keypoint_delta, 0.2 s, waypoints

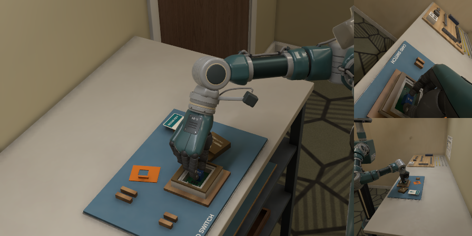R -2 876 869, 1 100 -1, -50 -1 -87, 7, tips 16 31 124, 15 61 125, 7 45 63, -10 42 56, -22 42 51. Camera 920, -4 64 77, 100 6 0

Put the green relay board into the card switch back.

R500499500502499504497499497t500499500i500501500m500500500r500500500l501499500
